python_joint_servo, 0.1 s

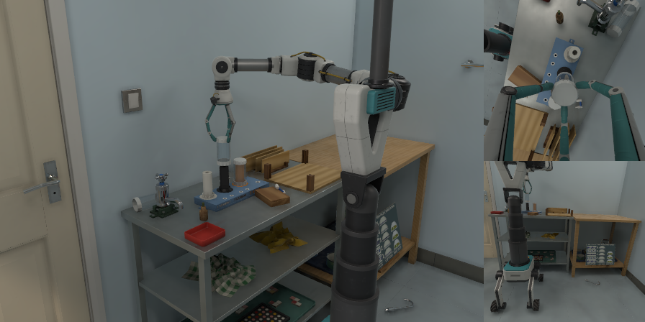R joints 101 13 -96 61 -80 91 -123, 617 33 1071, 0 0 -100, 99 -14 0, 53, tips 0 -32 199, 29 16 199, -29 16 199. Torso joints 398. Base. Camera -604 1181 1506, 66 -68 -30, -72 -69 -1
arm.servo_j([1.763, 0.219, -1.679, 1.071, -1.390, 1.590, -2.152])
arm.gripper.move(0.053)
arm.move_thumb(0.000, -0.032, 0.199)
arm.move_index(0.029, 0.016, 0.199)
arm.move_middle(-0.029, 0.016, 0.199)
torso.move(0.398)
base.move(0.000, 0.000, 0.000)

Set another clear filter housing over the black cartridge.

arm.servo_j([1.736, 0.223, -1.692, 1.091, -1.412, 1.558, -2.147])
arm.gripper.move(0.037)
arm.move_thumb(0.000, -0.027, 0.198)
arm.move_index(0.019, 0.012, 0.197)
arm.move_middle(-0.019, 0.012, 0.197)
